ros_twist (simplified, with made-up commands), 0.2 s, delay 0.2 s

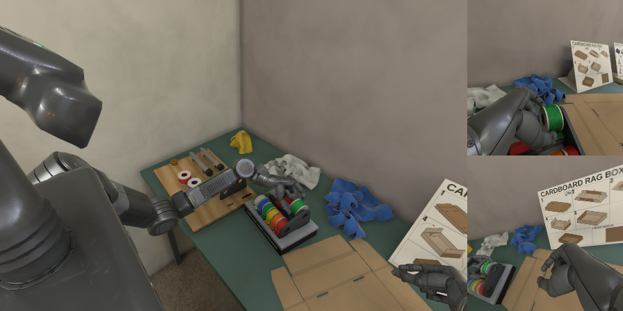R 520 -237 209, -5 78 -62, 95 -14 -26, 3, tips 15 33 124, 16 60 125, 6 44 74, -10 40 66, -21 39 60. L 566 84 107, -1 -71 -70, -98 15 -14, 33, tips 14 -14 124, 14 -80 125, 7 -45 63, -10 -43 56, -22 -42 51. Base. Camera 71 -235 741, 48 64 -60, 79 -61 -3

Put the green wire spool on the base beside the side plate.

right_twist: {linear: {x: 0.000, y: 0.000, z: 0.000}, angular: {x: 0.00, y: 0.00, z: 0.00}}
right_gripper: {position: 0.003}
right_thumb: {thumb_x: 0.000, thumb_y: 0.000, thumb_z: 0.000}
right_index: {index_x: 0.000, index_y: 0.000, index_z: 0.000}
right_middle: {middle_x: 0.000, middle_y: 0.000, middle_z: 0.000}
right_ring: {ring_x: 0.000, ring_y: 0.000, ring_z: 0.000}
right_little: {little_x: 0.000, little_y: 0.000, little_z: 0.000}
left_twist: {linear: {x: -0.003, y: -0.017, z: -0.017}, angular: {x: -0.10, y: 0.02, z: 0.00}}
left_gripper: {position: 0.018}
left_thumb: {thumb_x: 0.000, thumb_y: 0.000, thumb_z: 0.000}
left_index: {index_x: 0.000, index_y: 0.000, index_z: 0.000}
left_middle: {middle_x: 0.000, middle_y: 0.000, middle_z: 0.000}
left_ring: {ring_x: 0.000, ring_y: 0.000, ring_z: 0.000}
left_little: {little_x: 0.000, little_y: 0.000, little_z: 0.000}
cmd_vel: {linear: {x: 0.000, y: 0.000}, angular: {z: 0.00}}
